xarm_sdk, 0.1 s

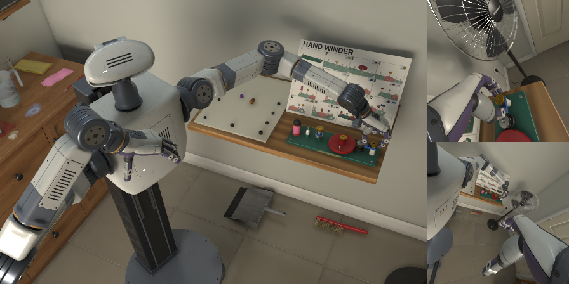R 299 -118 458, -1 0 -100, 18 98 0, 96, tips 15 -12 123, 21 106 124, 4 106 125, -13 107 122, -28 104 102. L 503 665 66, 0 0 -100, -83 -56 1, 32, tips 15 -23 124, 24 -70 125, 6 -71 126, -10 -40 66, -21 -39 59. Base. Camera 935 -439 1186, -55 46 -70, 70 71 -9
right.set_servo_cartesian([298.6, -117.9, 457.9, -179.8, -0.4, 169.4])
right.set_gripper_position(850)
right.move_thumb(15.0, -12.0, 123.1)
right.move_index(21.1, 105.6, 124.2)
right.move_middle(4.0, 106.3, 125.3)
right.move_ring(-12.5, 106.7, 121.6)
right.move_little(-28.1, 104.4, 102.2)
left.set_servo_cartesian([503.2, 665.4, 66.1, 179.7, 0.0, -55.7])
left.set_gripper_position(281)
left.move_thumb(14.7, -23.4, 124.4)
left.move_index(23.6, -69.9, 125.5)
left.move_middle(5.8, -70.5, 125.6)
left.move_ring(-9.8, -40.2, 66.2)
left.move_little(-21.1, -39.4, 58.9)
base.move(0.0, 0.0, 0.0)

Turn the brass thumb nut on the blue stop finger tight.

right.set_servo_cartesian([299.1, -117.9, 457.8, -179.8, -0.4, 169.4])
left.set_servo_cartesian([504.5, 666.1, 67.1, 180.1, 0.2, -30.7])
left.set_gripper_position(282)
left.move_thumb(14.9, -23.2, 124.4)
left.move_index(23.6, -70.5, 125.5)
left.move_middle(5.8, -70.8, 125.5)
left.move_ring(-9.8, -40.0, 65.3)
left.move_little(-21.2, -38.6, 59.7)
